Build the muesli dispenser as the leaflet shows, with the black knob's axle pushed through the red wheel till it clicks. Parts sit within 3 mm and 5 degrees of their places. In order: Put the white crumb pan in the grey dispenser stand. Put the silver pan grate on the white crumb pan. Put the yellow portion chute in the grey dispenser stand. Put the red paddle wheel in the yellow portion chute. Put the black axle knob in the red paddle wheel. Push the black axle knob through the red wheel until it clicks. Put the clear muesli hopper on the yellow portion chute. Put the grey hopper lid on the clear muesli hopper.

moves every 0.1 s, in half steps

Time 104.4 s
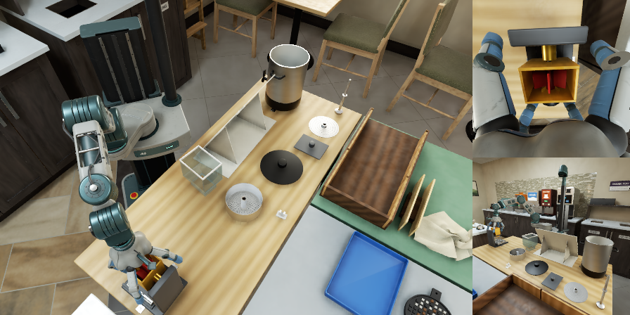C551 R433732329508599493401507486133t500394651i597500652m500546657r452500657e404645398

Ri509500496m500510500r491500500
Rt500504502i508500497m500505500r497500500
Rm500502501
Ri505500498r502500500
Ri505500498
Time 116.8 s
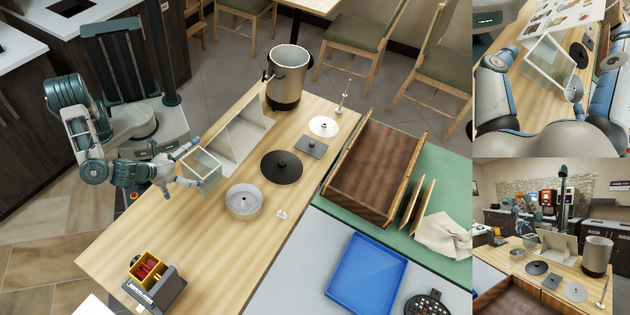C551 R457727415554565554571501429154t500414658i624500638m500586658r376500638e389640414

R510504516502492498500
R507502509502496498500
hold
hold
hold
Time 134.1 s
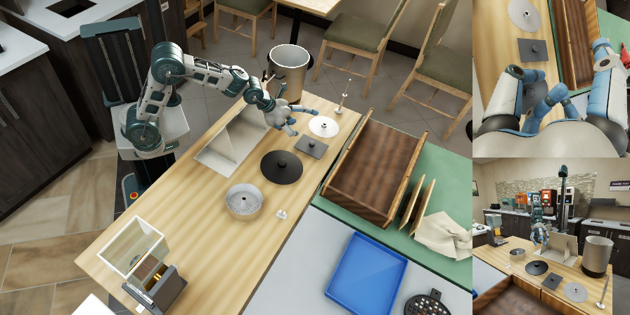C551 R560721462565575509515499401038t500471657i600500654m500528657r521500621e454638446

R548586542500492500500r501500495
R550586543500492500500r501500495
R550584541500492500500r501500495e569560522
R544578538500494500500r500500495e561558522
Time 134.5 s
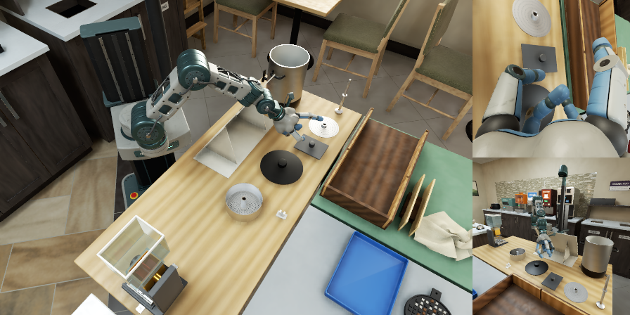C551 R571740472564576513521499402038t500471657i600500654m500528657r522500615e471649451

R538570530500494500500r500500497
R534558528502494500500
R527544521
R516528513500498498500
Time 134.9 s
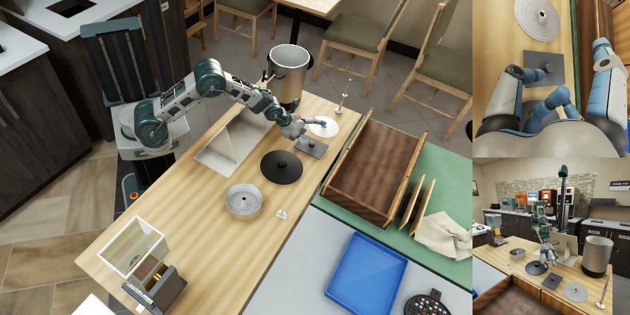C551 R578753478562577516524500403038t500471657i600500654m500528657r522500612e481659455

R509518508
R506510501
R502502498500500500500
hold
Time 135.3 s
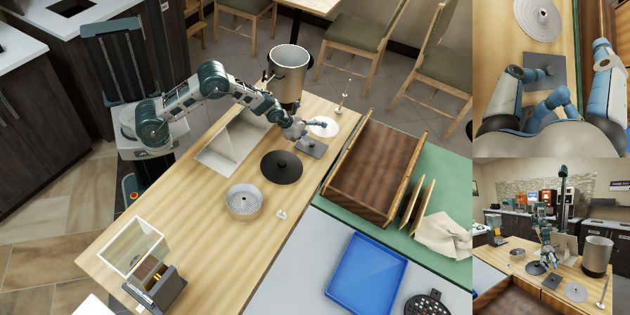C551 R580756479563576516525500403038t500471657i600500654m500528657r522500612e483661456

hold
hold
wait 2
R512516504
R523532508500498500500
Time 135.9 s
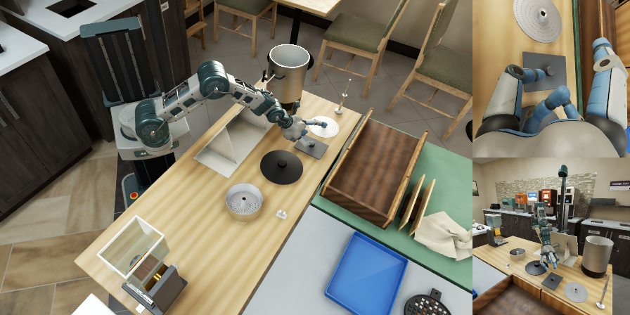C551 R580756479563576516525500403038t500471657i600500654m500528657r522500612e484662457

R531542511
R531540509502498500500
R527536508
R521530506500500500500
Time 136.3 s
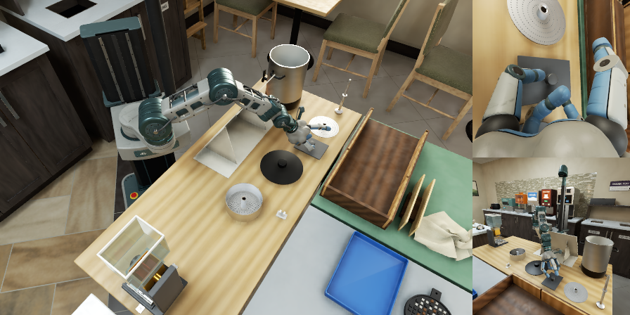C551 R587765481562577517526501404038t500471657i600500654m500528657r522500612e491670458

R515520505
R510512504
R504506501
hold
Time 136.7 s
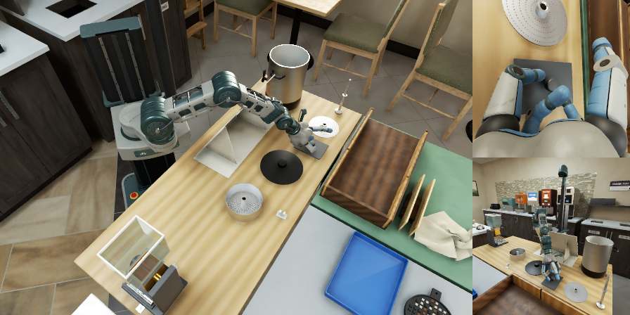C551 R589768482562577517526500404038t500471657i600500654m500528657r522500612e494673460

hold
R500498500
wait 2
Rt500511500m500494501
hold
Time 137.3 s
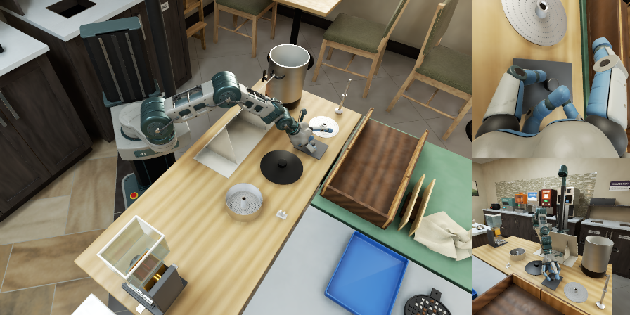C551 R589768482562577517526500404034t500474657i600500654m500527658r522500612e494673460

Rt500508500m500494501
R500500500t500504500m500493499
Rm500491498
Rt500503500m500491498
Rt500504498m500490497
Rt500505498m500488496
Rt500506496m500486494
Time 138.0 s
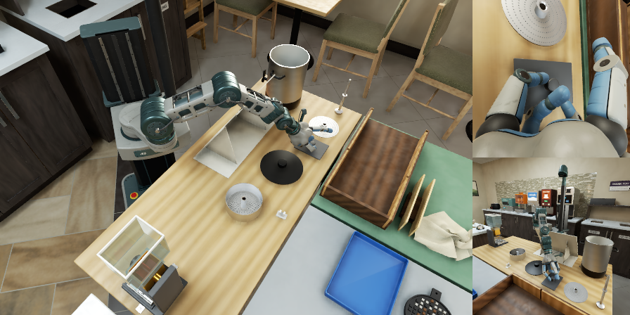C551 R589768482562577517526500404021t500481658i600500654m500521659r522500612e494673460

Rt500508496
hold
hold
R500476500
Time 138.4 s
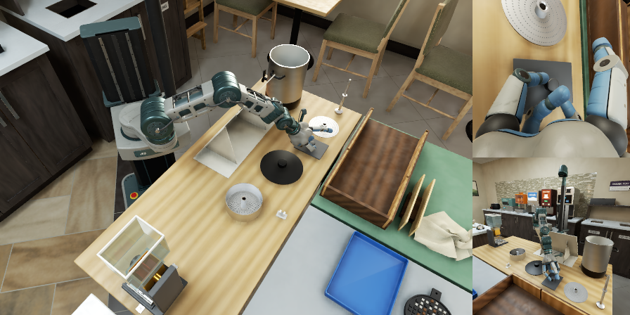C551 R589768482562577517526500404020t500481658i600500654m500520659r522500612e494673460

R497450495
R487432478
R475432457
R462442437500502500500
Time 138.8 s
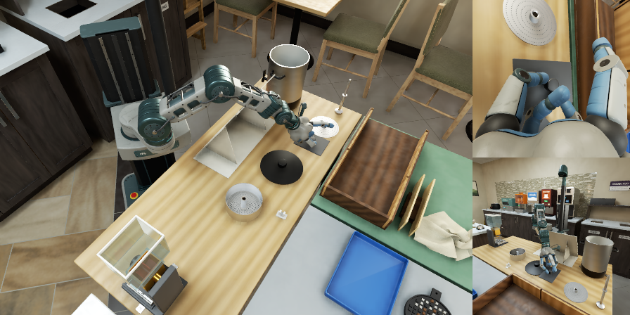C551 R586754476562576517526500403020t500481658i600500654m500520659r522500612e488665456

R454450422
R449454415500504500500
R447456414500504502500
R447456418502506502500
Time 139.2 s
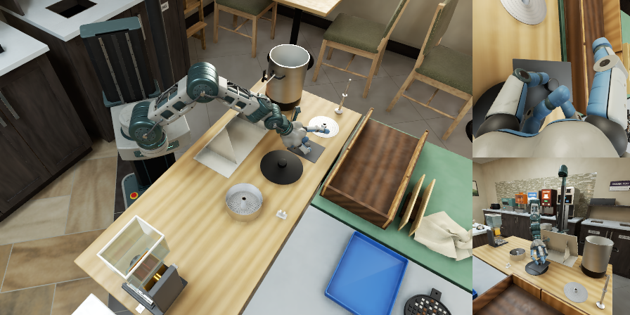C551 R575745458563576515523500403020t500481658i600500654m500520659r522500612e476655445

R444454420502510500500
R440452421500516500500
R437450427500520502500
R434450430500524502500
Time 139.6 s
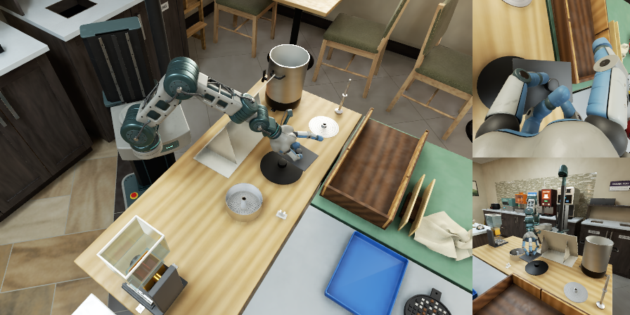C551 R562734442564576507511500401020t500481658i600500654m500520659r522500612e462645438

R434448432500528502500
R432448434500530502500
R431448436500532500500
R429448438500534500500
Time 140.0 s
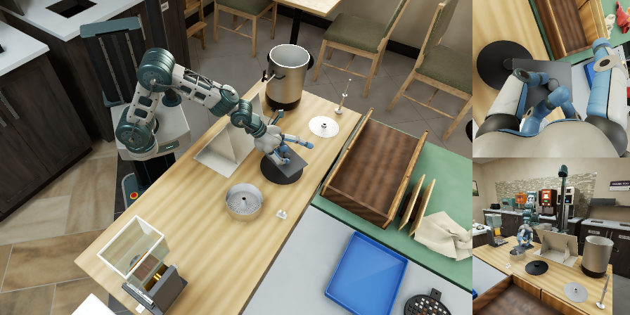C551 R547723427564576493488501401020t500481658i600500654m500520659r522500612e446637436

R429446438500534502500
R431446438500534502500
R431446436500534502500
R431446438500534502500
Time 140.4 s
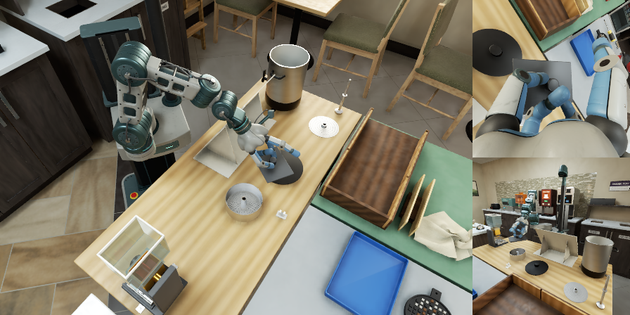C551 R532712414560577478465501406020t500481658i600500654m500520659r522500612e429632436

R431446438500534502500
R431448436500534502500
R431448436500534500500
R429446436500534500500
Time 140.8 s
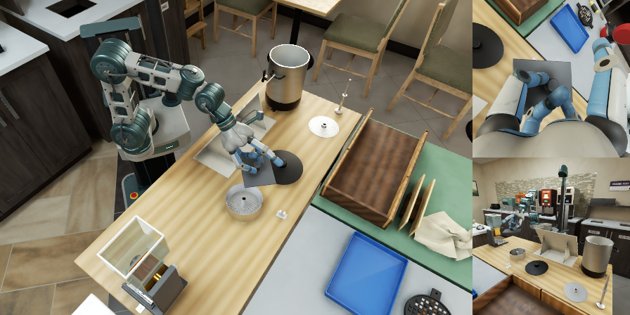C551 R517701400553577464443501418020t500481658i600500654m500520659r522500612e416630436

R429446436500534502500
R431446436500534502500
R433446436500534502500e470500495
R431446436500534500500
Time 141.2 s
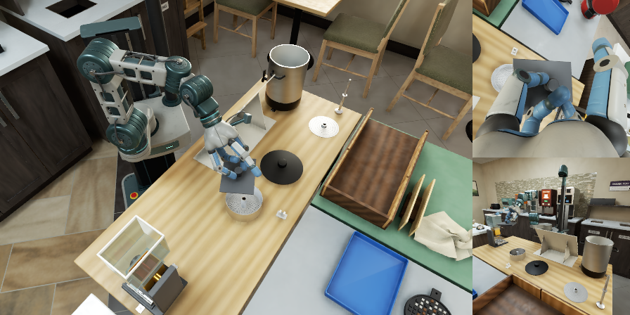C551 R503691388544577454427501432020t500481658i600500654m500520659r522500612e408630436

R429446436500534500500
R431448436500534502500
R431452438500532502500
R425456437498530502500
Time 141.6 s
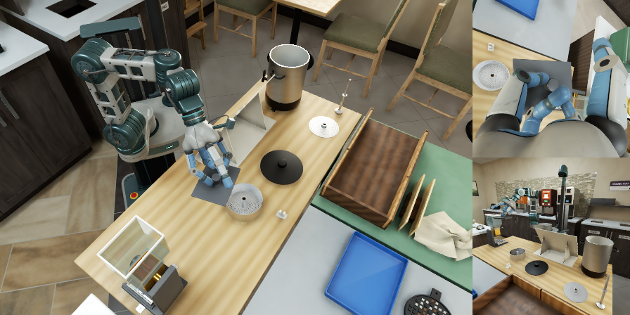C551 R486678372530577444412501453020t500481658i600500654m500520659r522500612e404630437

R421460436498526500500
R419466438500522500500
R415472439500520500500
R412478443500516502500
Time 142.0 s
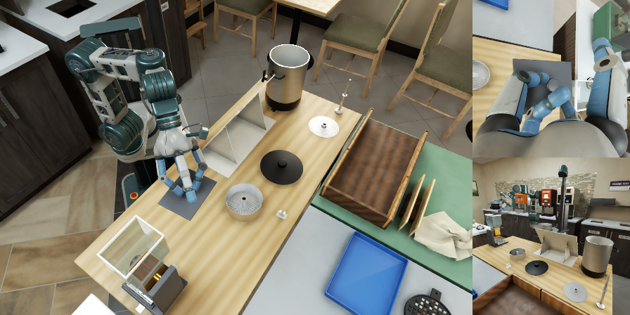C551 R468672359521577440405501468020t500481658i600500654m500520659r522500612e400630438

R410484445500512502500
R407490446498508500500
R407496450498506500500
R414500455
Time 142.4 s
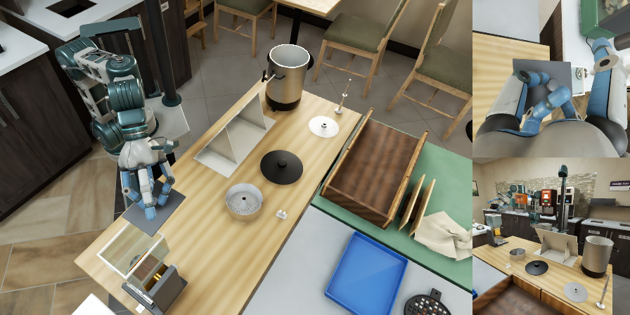C551 R448670348517577439404500473020t500481658i600500654m500520659r522500612e393630440

R425500461500502500500
R438500468
R451500476
R466500484
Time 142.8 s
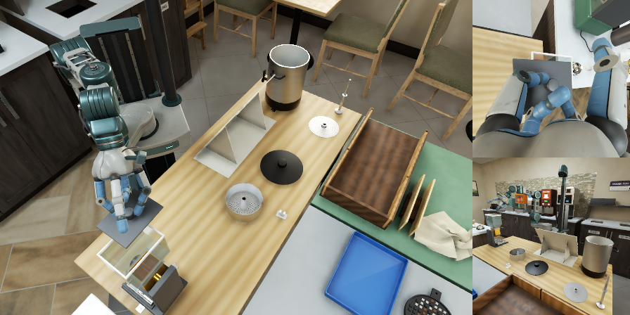C551 R436670342517577439404500474020t500481658i600500654m500520659r522500612e388630441

R480500489
R491500494
hold
hold
hold
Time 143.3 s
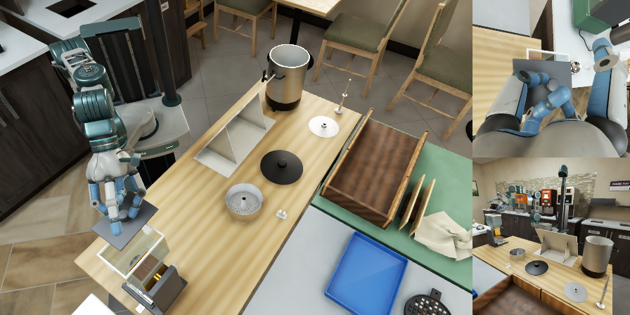C551 R433670340517577439404500474020t500481658i600500654m500520659r522500612e387630441

hold
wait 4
R505506483500502500500
R510514463
R514520452498502502500
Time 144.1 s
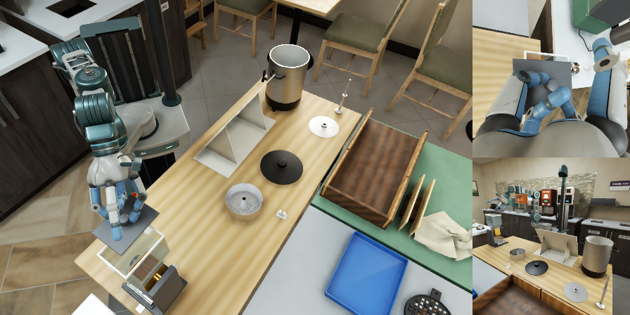C551 R434671338516577439403500474020t500481658i600500654m500520659r522500612e389630438

R514520454
R510520465498502502500
R506522477
R502520488
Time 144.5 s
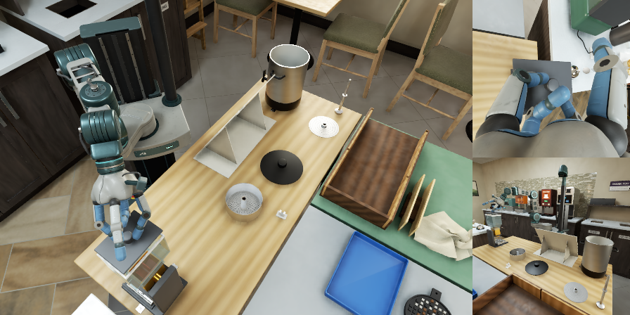C551 R437677329514577438403499476020t500481658i600500654m500520659r522500612e394630432

R500520498
R500518502498500500500
R500514502
R500506500
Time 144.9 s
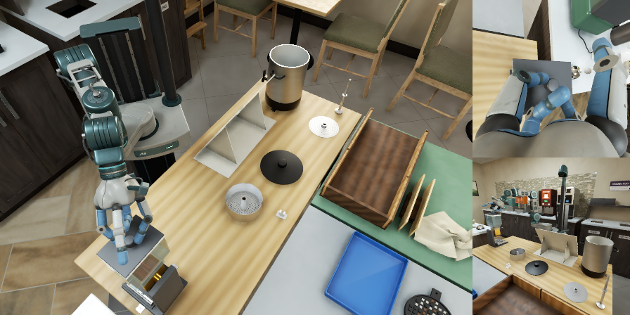C551 R437681328514577437403498476020t500481658i600500654m500520659r522500612e394630432

R500502500
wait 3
Rt500491498m500506499
Rt500492498
Rt500492497m500506499
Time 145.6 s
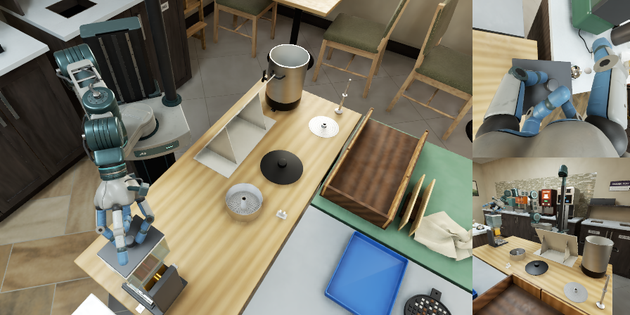C551 R437681328514577437403498476029t500475656i600500654m500523658r522500612e393630432

Rt500492500m500506500
Rt500497502
Rt500500502m500502500
hold
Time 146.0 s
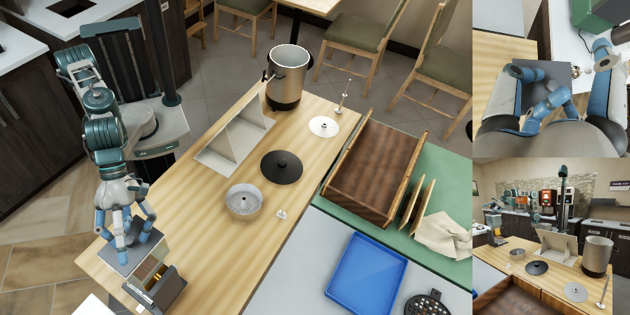C551 R437681328514577437403498476040t500470657i600500654m500528658r522500612e393630432

hold
hold
R495480515
R492462535t500501501
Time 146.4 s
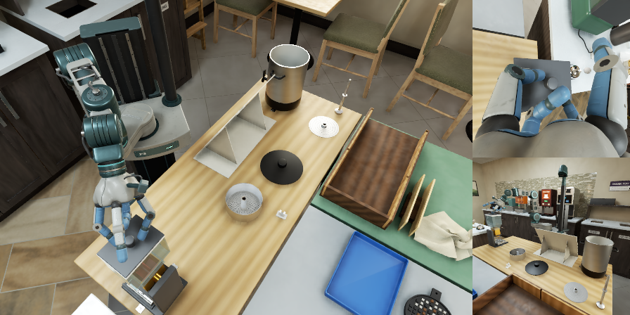C551 R436678330515576437403499476038t500471657i600500654m500528658r522500612e393630433

R486454561496500499500
R481458576492500499500e447502562
R480470582488500498500e435508564
R481482580487502496500
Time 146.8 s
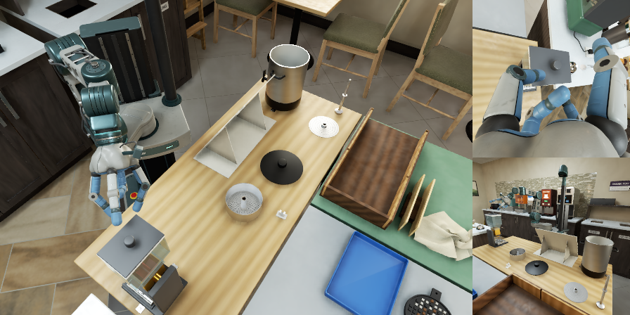C551 R433671344516572433403498476037t500472658i600500654m500528658r522500612e383631446

R487490569488500498500
R489494553492500499500
R490498535496502499500
R494498521498502500500
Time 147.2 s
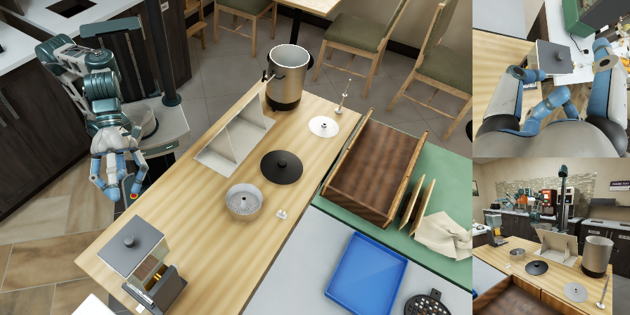C551 R430669356517566427403499476037t500472658i600500654m500528658r522500612e372635452

hold
R500500502
hold
hold
Rt500499500r500500501
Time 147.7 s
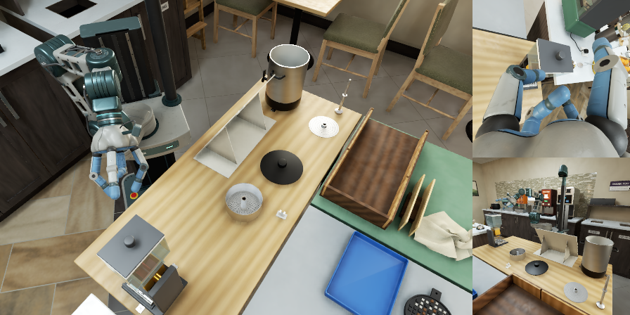C551 R430669357517566427403499476037t500472658i600500654m500528658r522500612e371636452

Rt500490503i499500501m500509503r491500517
Rt500470506i497500502m500530506r464500542
Rt500455503i495500503m500547503r421500549
Rt500449496i494500502m500554496r400500529
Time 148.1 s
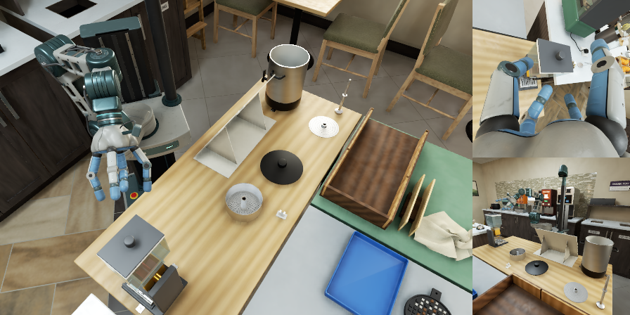C551 R430669357517566427403499476111t500433663i597500656m500563664r473500660e371636452

Rt500464494m500539494r425500509
Ri498500501r452500493
hold
Rr489500496
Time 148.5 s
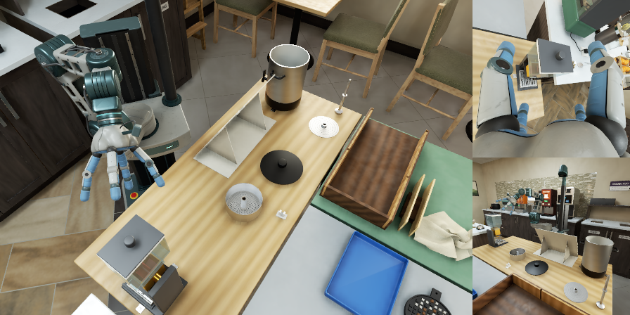C551 R430669357517566427403499476160t500406658i594500658m500593658r409500658e371636452

hold
hold
hold
hold
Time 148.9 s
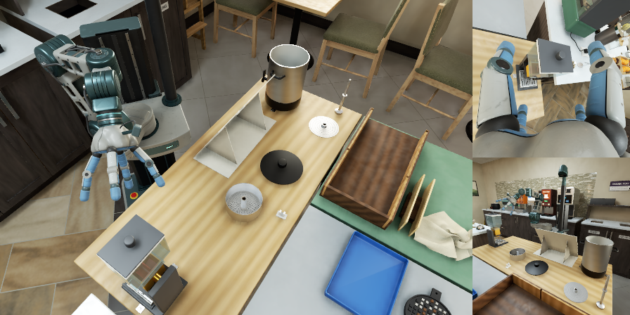C551 R430669357517566427403499476160t500406658i594500658m500593658r407500657e371636452

hold
hold
hold
hold
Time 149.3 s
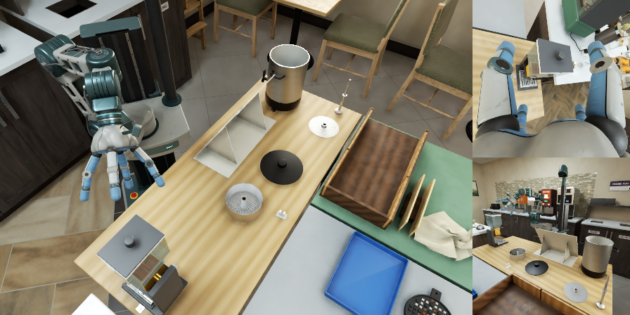C551 R430669357517566427403499476160t500406658i594500658m500593658r407500657e371636452

done
